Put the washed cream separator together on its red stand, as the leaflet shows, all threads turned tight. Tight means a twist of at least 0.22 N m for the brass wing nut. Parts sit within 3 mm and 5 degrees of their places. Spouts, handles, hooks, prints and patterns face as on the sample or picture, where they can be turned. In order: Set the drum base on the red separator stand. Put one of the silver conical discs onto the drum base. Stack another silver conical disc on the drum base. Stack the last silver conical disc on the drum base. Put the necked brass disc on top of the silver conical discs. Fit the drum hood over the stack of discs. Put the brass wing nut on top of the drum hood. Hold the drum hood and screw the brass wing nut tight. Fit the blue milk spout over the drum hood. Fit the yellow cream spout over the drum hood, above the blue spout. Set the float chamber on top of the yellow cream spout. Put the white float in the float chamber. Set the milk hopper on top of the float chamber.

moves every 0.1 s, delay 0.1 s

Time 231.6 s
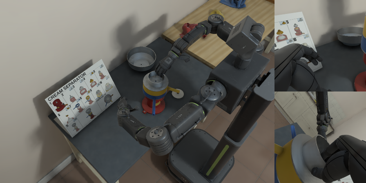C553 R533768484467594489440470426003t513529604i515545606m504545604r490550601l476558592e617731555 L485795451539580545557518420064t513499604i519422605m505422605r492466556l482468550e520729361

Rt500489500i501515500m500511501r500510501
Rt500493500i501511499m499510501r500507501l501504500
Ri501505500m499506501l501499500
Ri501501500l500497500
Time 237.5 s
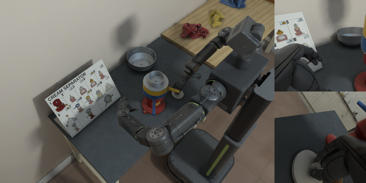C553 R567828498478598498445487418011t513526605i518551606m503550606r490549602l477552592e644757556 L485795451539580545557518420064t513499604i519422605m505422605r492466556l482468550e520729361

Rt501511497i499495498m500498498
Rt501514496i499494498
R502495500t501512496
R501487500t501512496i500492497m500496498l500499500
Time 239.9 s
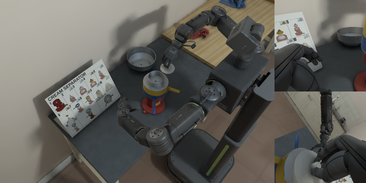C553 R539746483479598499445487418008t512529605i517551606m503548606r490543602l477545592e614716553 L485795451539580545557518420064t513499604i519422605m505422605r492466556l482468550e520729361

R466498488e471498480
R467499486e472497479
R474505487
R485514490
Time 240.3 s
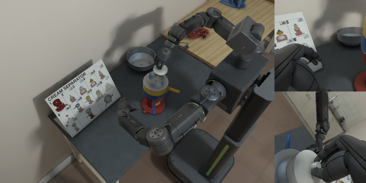C553 R528745480479598499444487418008t512529605i517551606m503548606r490543602l477545592e606715548 L485795451539580545557518420064t513499604i519422605m505422605r492466556l482468550e520729361

R494521494
R499524497
R501520498
R502513499
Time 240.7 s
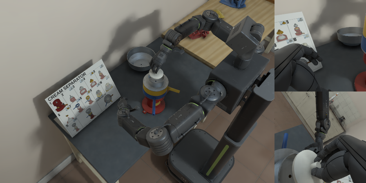C553 R524751477479598499444487418008t512529605i517551606m503548606r490543602l477545592e602718545 L485795451539580545557518420064t513499604i519422605m505422605r492466556l482468550e520729361

hold
hold
hold
hold
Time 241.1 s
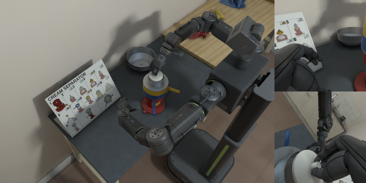C553 R524754477478598499444487418008t512529605i517551606m503548606r490543602l477545592e602720545 L485795451539580545557518420064t513499604i519422605m505422605r492466556l482468550e520729361

R502504501499500498500
R502510502499500495500
R502516502
R502520501
R502522500
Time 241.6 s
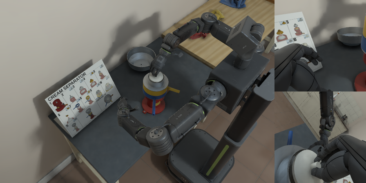C553 R524758477482598498444488418008t512529605i517551606m503548606r490543602l477545592e601721545 L485795451539580545557518420064t513499604i519422605m505422605r492466556l482468550e520729361

R502523500
R502519500
R502514500
R502508500
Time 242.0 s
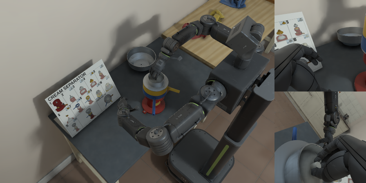C553 R524765477483598498444488418008t512529605i517551606m503548606r490543602l477545592e601725545 L485795451539580545557518420064t513499604i519422605m505422605r492466556l482468550e520729361

hold
hold
hold
Rt501511496i500492497m501496498
Rt500504499i500497499m500499499
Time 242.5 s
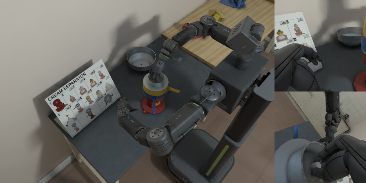C553 R525766477483598498444488418008t512529605i517551606m503548606r490543602l477545592e601727545 L485795451539580545557518420064t513499604i519422605m505422605r492466556l482468550e520729361

Rt500499500i500501500m500501500r500501500l500501500
Rt500499500i500502500m500502500r500502500l500502500
Rt500498500i500502500m500502500r500503500l500503500
Rt500498500i500502500m500503500r500503500l500503500
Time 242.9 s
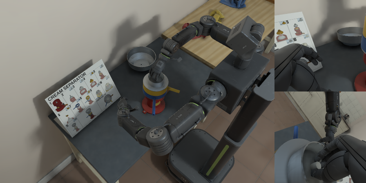C553 R525766477483598498444488418012t512527605i518553606m503550606r490544602l477546592e601727545 L485795451539580545557518420064t513499604i519422605m505422605r492466556l482468550e520729361

Rt500495500i500505500m500507500r500507500l500506500
Rt500491500i500510500m500511500r500512500l500515500
Rt500491500m500511500r500516500l500515500
Ri500505500l499511500
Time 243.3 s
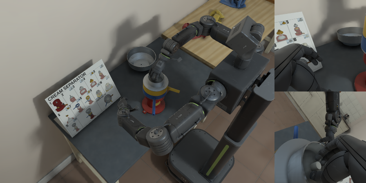C553 R525766477483598498444488418026t512520605i518560606m503558606r490553602l477556592e601727545 L485795451539580545557518420064t513499604i519422605m505422605r492466556l482468550e520729361

Rm501503500l500506500
Rr500503500
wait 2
Rt501500500
hold
R501498500
R502491500e499492499
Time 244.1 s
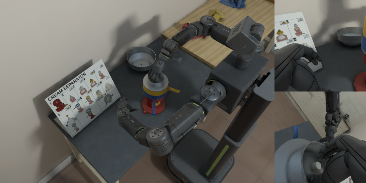C553 R525766477483598498444488418034t512516605i518563606m504563606r490563602l477565592e601727545 L485795451539580545557518420064t513499604i519422605m505422605r492466556l482468550e520729361

R503481500
R504468501
R505459501
R505458504500501501500
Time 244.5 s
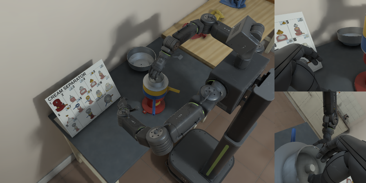C553 R525760477483598498444488418034t513516605i518563606m504563606r490563602l477565592e602723545 L485795451539580545557518420064t513499604i519422605m505422605r492466556l482468550e520729361

R505465508499502501500
R505477515499504502500
R506489522499505503500
R506503532498507504500e524504518
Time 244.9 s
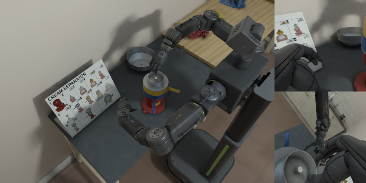C553 R526749481481598498441487420034t513516605i518563606m504563606r490563602l477565592e605718548 L485795451539580545557518420064t513499604i519422605m505422605r492466556l482468550e520729361

R506514541498509505500
R507524550497511506500
R507529556497513507500
R508532560496514507500
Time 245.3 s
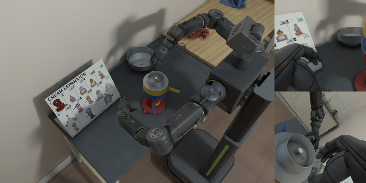C553 R527754494475597497435481426034t513516605i518563606m504563606r490563602l477565592e612721553 L485795451539580545557518420064t513499604i519422605m505422605r492466556l482468550e520729361

R508533561496514508500
R508533562496514508500
R508534562497515508500e541524512
R508534561497515508500e536523508
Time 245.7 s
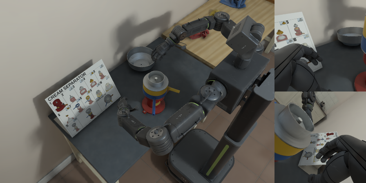C553 R529765513467594497426472438034t513516605i518563606m504563606r490563602l477565592e626730559 L485795451539580545557518420064t513499604i519422605m505422605r492466556l482468550e520729361

R508533561497515508500e535520506
R508533561497514508500
R508533562497514508500
R507534562497515508500
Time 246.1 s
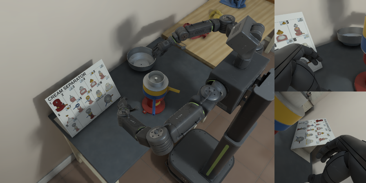C553 R531775533458591500420463452034t513516605i518563606m504563606r490563602l477565592e638737562 L485795451539580545557518420064t513499604i519422605m505422605r492466556l482468550e520729361

R507534562497515508500
R507533561497515508500
R507532559497514508500
R507531554497513507500
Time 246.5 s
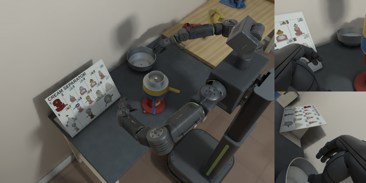C553 R532786553451587504417455467034t513516605i518563606m504563606r490563602l477565592e645745561 L485795451539580545557518420064t513499604i519422605m505422605r492466556l482468550e520729361

R506529546498511506500
R503530534498510505500
R501531523499508504500
R499530512499505503500
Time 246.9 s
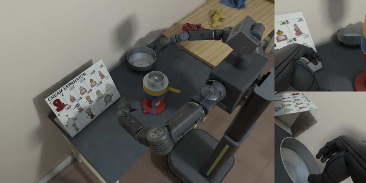C553 R533796567446584507417448478034t513516605i518563606m504563606r490563602l477565592e648755557 L485795451539580545557518420064t513499604i519422605m505422605r492466556l482468550e520729361

R499525506
R499517501
R500508500500501500500
hold
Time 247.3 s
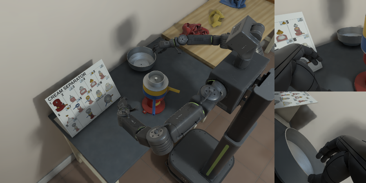C553 R533804570445583508417447481034t513516605i518563606m504563606r490563602l477565592e646764553 L485795451539580545557518420064t513499604i519422605m505422605r492466556l482468550e520729361

hold
hold
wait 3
R501499500
hold
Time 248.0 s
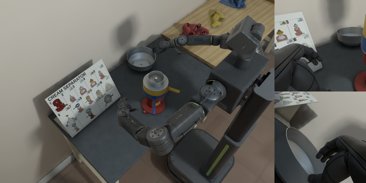C553 R533804570445583509417447482034t513516605i518563606m504563606r490563602l477565592e646764553 L485795451539580545557518420064t513499604i519422605m505422605r492466556l482468550e520729361

hold
R500506499500500501500
R499514499
R498523498
R497527498500500501500
R497529498
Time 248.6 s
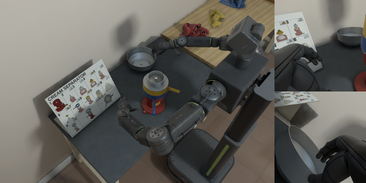C553 R532808570444583509418446482034t513516605i518563606m504563606r490563602l477565592e644767551 L485795451539580545557518420064t513499604i519422605m505422605r492466556l482468550e520729361

R498527498e487517485
R498523498
R499516499
R500510499
